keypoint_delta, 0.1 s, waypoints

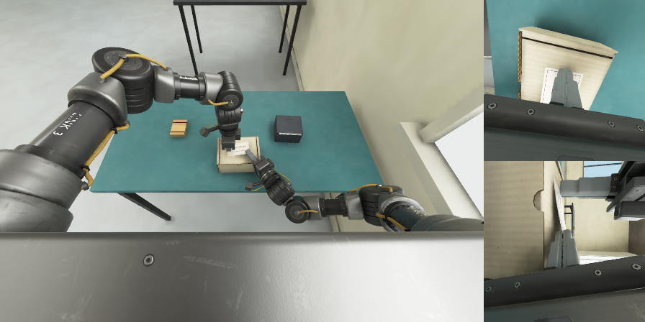R 28 621 392, -51 13 85, -21 -98 2, 0. L -55 620 416, -5 100 3, -3 -3 100, 0. Base. Head 0 60. Camera 715, 0 87 50, 100 0 0

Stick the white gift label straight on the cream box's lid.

R501500501 L501510500500500505500500496 B500500500 E501499
